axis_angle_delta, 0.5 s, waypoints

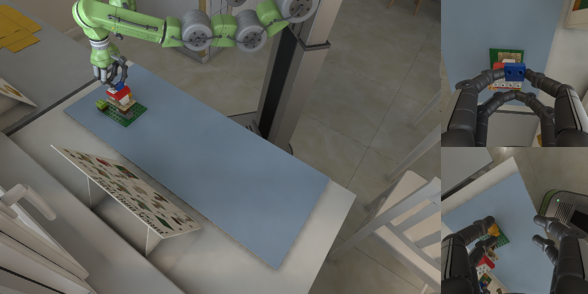R 596 -123 248, 0 0 -100, -98 -21 0, 59, tips 18 -38 146, 18 38 146, -18 38 146, -18 -38 146. L 676 122 216, -1 1 -100, 74 67 0, 25, tips 18 20 145, 18 -20 146, -18 -4 140, -18 6 141. Base. Camera 557 963 919, -20 -55 -81, -96 27 6

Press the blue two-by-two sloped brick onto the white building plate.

right position: -0.1 0.1 0.0; rotation: 0.82 0.57 0.01 0.1; gripper: 5.9; thumb: 0.0 0.0 0.0; index: 0.0 0.0 0.0; middle: 0.0 0.0 0.0; ring: 0.0 -0.1 0.0
left position: 1.6 -4.2 0.0; rotation: -0.23 -0.38 -0.90 1.6; gripper: 1.0; thumb: 0.0 -3.1 -1.6; index: 0.0 4.3 -2.5; middle: 0.0 2.4 -1.6; ring: 0.0 -2.5 -1.6
base: 0.0 0.0 0.0
